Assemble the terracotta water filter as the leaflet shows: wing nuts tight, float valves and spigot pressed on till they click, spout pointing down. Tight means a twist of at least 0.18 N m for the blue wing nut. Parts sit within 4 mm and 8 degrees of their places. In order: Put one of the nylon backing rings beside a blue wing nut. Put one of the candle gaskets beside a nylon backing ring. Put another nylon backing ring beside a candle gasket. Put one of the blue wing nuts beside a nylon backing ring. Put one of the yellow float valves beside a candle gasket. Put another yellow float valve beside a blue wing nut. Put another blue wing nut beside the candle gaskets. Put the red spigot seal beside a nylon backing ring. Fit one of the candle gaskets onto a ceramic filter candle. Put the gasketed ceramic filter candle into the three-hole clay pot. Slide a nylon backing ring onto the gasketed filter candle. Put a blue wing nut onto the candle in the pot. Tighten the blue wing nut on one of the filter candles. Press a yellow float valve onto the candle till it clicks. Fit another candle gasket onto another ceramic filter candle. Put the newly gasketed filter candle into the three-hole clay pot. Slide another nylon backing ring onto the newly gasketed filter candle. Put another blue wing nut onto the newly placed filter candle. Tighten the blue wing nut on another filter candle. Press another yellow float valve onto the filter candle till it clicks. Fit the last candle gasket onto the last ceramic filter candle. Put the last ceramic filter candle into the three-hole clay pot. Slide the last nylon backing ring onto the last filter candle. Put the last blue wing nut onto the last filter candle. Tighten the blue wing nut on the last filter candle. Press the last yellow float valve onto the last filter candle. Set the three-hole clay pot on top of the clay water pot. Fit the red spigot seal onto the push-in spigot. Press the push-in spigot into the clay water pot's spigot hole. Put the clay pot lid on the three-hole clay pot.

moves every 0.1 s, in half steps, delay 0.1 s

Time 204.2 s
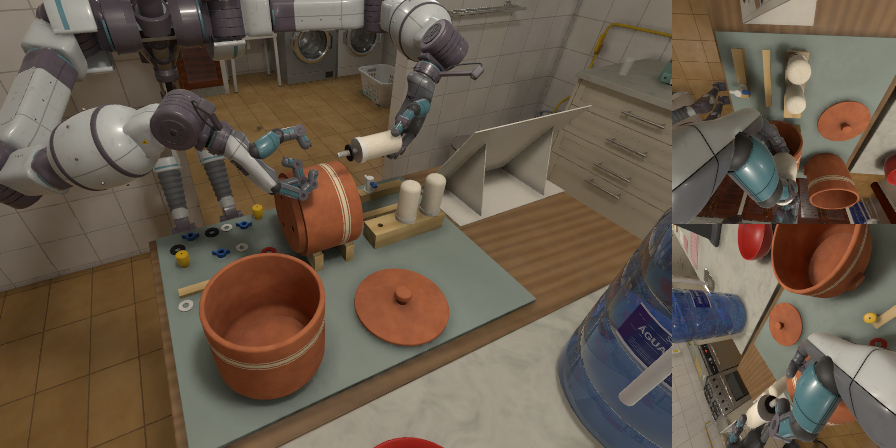C540 R490593413589501546523584452022t524529633i525587635m508554591e328608419 L534595437446519418512405471042t522473653i530411654m506410655e536557584

R466508473471472502500i500501500 L543544536
R465510477470472499500 L531548532502502496500
R465514477470474499500 L524556529504502495500
R466518477470474499500 L507558519504502495500
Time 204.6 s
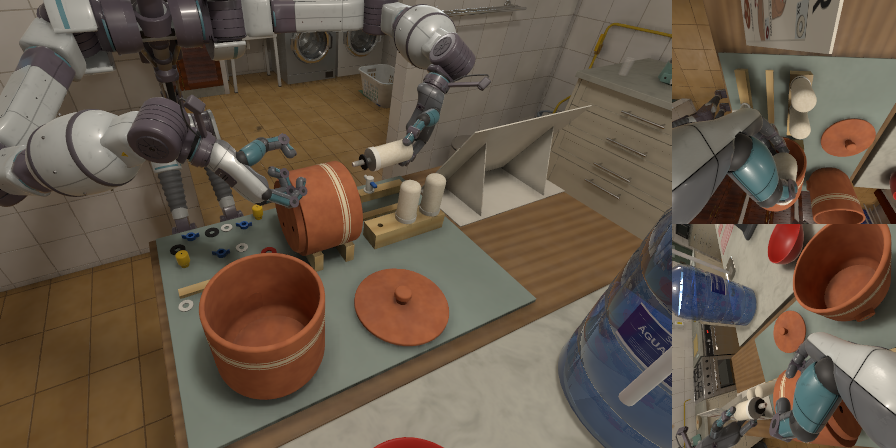C540 R482596409578513561534573441022t524529633i525588635m508554593e324606418 L542605444446521419510405469042t522473653i530411654m506410655e536559588

R466516477470472499500 L483558503
R466520479471472502500 L462554486
R466520479471474502500 L453546473
R466522479470474499500e486490498 L450540465499500502500e502502472
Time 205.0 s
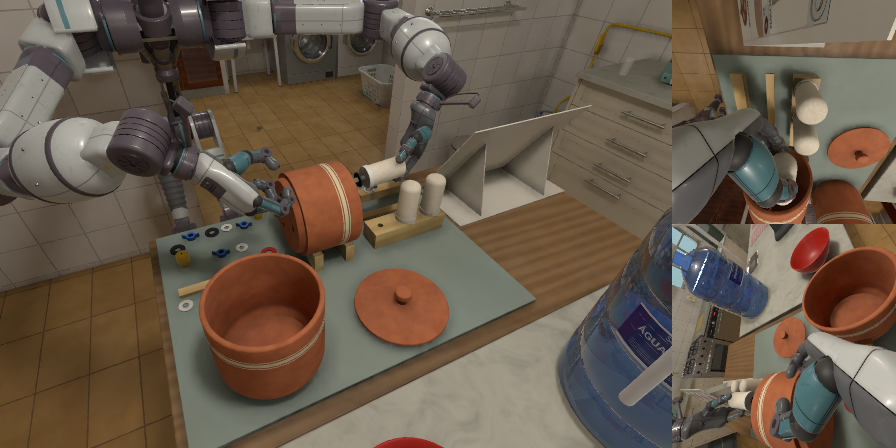C540 R475600405566527570546559434022t524529633i525588635m508554593e321605417 L538617444446523419508406468042t522473653i530411654m506410655e536562589

R465524481470472499500 L451536463498502504500
R465522481470472499500 L450534461
R466524484471472500500 L451536459498500504500
R465526481470472499500 L453534458496498503500
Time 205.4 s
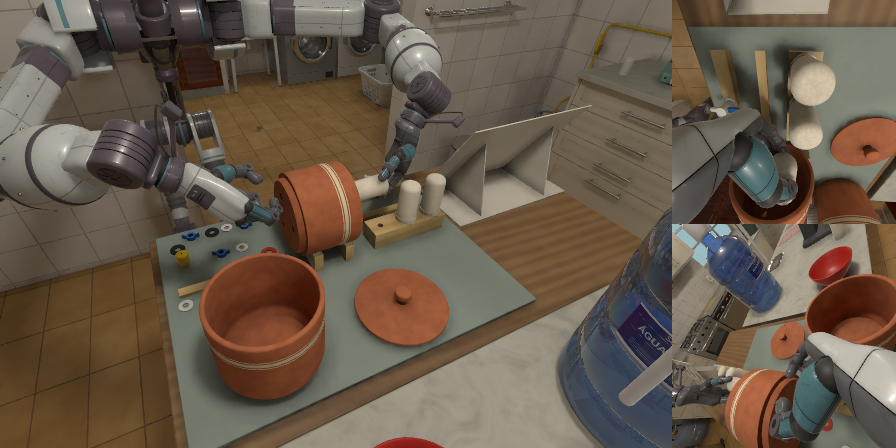C540 R467606401552542574560544433022t524529633i525588635m508554593e318603417 L528624436444521420509406468042t522473653i530411654m506410655e537563582

R464526483470472499500 L454534461496500503500
R464526483470472499500 L454534461496500503500e500508462
R464528483471472500500 L454536461496500503500
R465528481471474500500 L458528467496500503500
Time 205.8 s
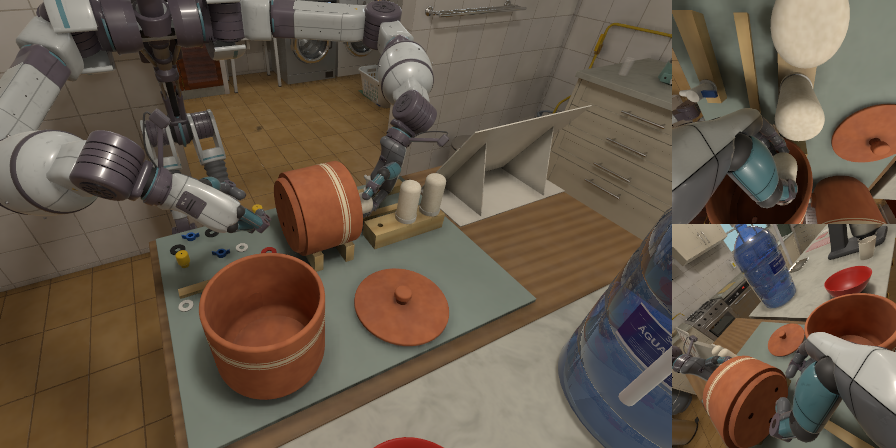C540 R459612397538558573573529439022t524529633i525588635m508554593e316603417 L518632428444518419511405471042t522473653i530411654m506410655e537566575

R464530483471474500500 L465518477
R466528484470472499500 L477506487
R466528484470472499500 L489500495
R464528483470472499500
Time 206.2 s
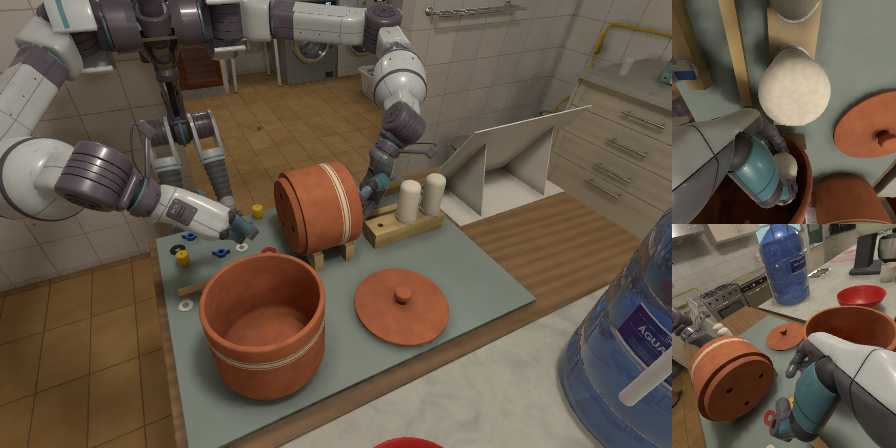C540 R451619393525572565584517449022t524529633i525588635m508554593e314603417 L512635423444517419512405472042t522473653i530411654m506410655e537567570

R465530481471472500500
R465532481471472502500
R466534479471472502500e486492498
R466532479470472499500 Lt501473493i499518495m501511496
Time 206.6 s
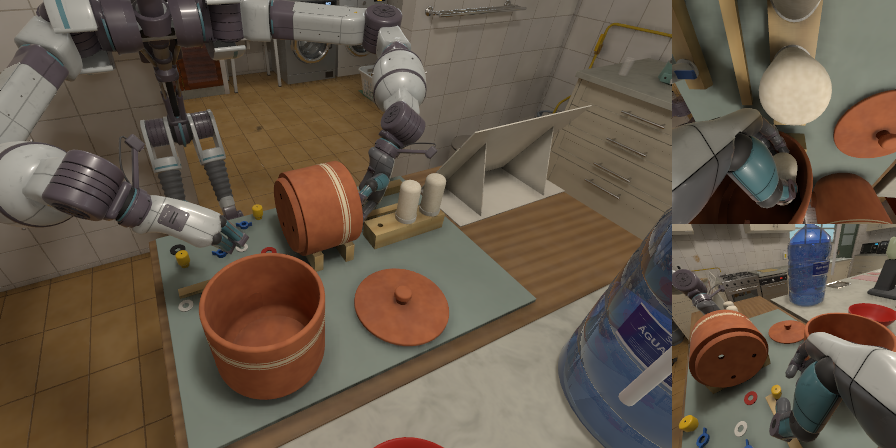C540 R443626389513584552593507464022t524529633i525588635m508554593e312604417 L512635423444517419512405472042t522473653i530411654m506410655e537567569

R464532478471472500500
R464532478471472500500
R465534477471472500500
R465536477471472500500 Lt502471492i499519495
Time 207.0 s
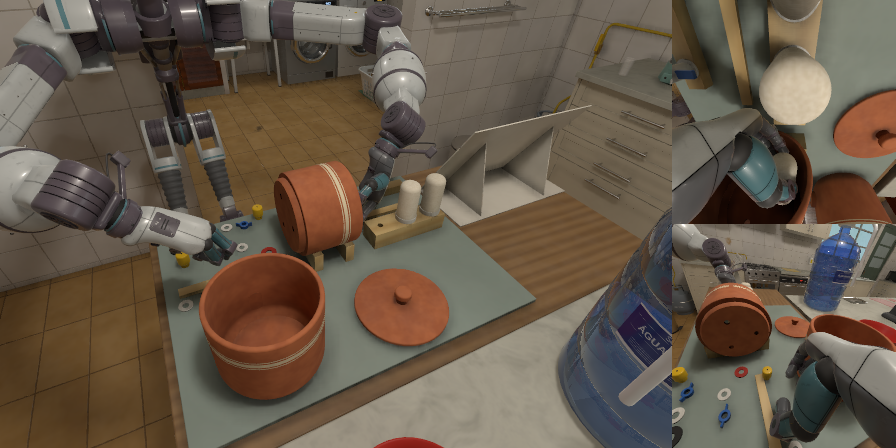C540 R436633384506593535599501483022t524529633i525588635m508554593e309603417 L512635423444517419512405472042t521473653i529412654m506411654e537568570

R465536477471472500500
R464536478470472499500
R464536478470472499500
R466540477473476501500
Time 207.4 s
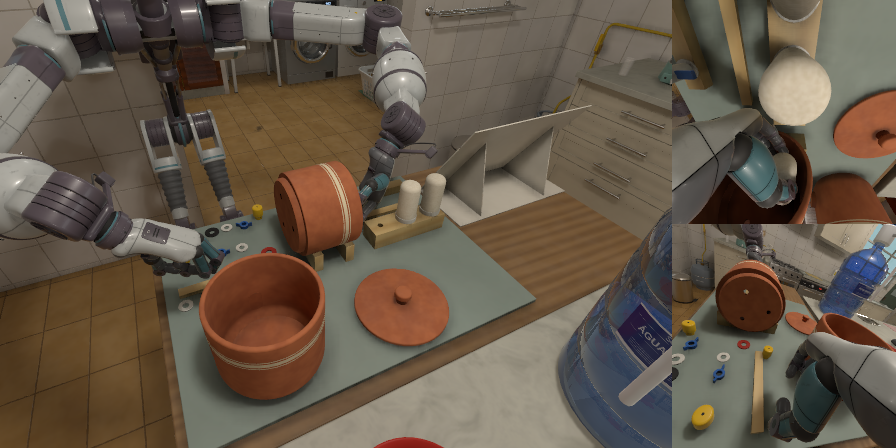C540 R428640378502599515600498503022t524529633i525588635m508554593e305604418 L512635423444517419512405472042t521473653i529412654m506411654e537568570

R472542480476478500500e480504506
R480546486482484500500
R488544492490492502500
R496534498497498501500
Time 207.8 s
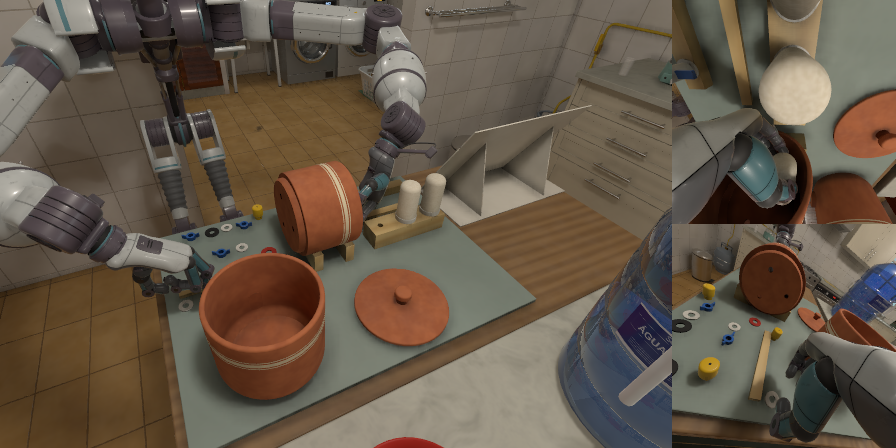C540 R423649374501600501599499517022t524529633i525588635m508554593e301606420 L512635423444517419512405472042t521473653i529412654m506411654e537567569

R500516500
hold
hold
hold
R500504500
